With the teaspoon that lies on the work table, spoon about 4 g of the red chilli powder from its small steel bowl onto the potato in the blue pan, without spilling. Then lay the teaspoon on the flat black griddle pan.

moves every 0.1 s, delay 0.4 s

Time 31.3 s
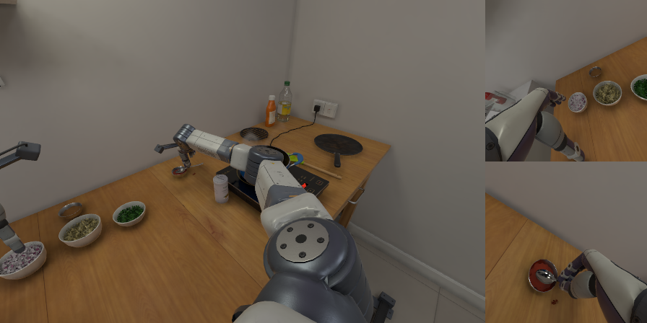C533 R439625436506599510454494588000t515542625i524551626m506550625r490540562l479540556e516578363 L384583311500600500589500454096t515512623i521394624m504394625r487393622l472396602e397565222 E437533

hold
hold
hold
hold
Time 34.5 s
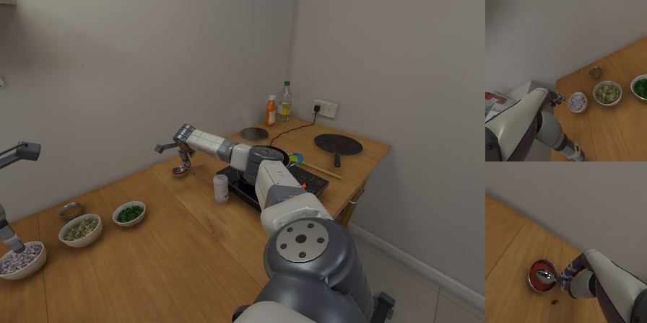C533 R439625436506599510454494588000t515542625i524551626m506550625r490540562l479540556e516578363 L384583311500600500589500454096t515512623i521394624m504394625r487393622l472396602e397565222 E437533

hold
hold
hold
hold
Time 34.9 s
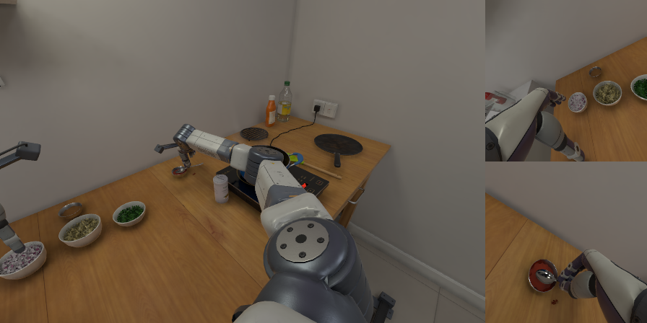C533 R439625436506599510454494588000t515542625i524551626m506550625r490540562l479540556e516578363 L384583311500600500589500454096t515512623i521394624m504394625r487393622l472396602e397565222 E437533

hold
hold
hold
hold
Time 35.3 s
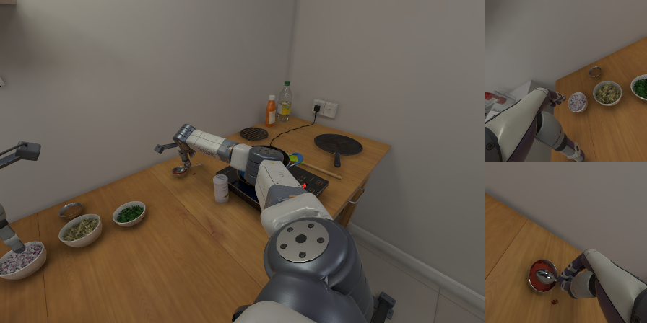C533 R439625436506599510454494588000t515542625i524551626m506550625r490540562l479540556e516578363 L384583311500600500589500454096t515512623i521394624m504394625r487393622l472396602e397565222 E437533

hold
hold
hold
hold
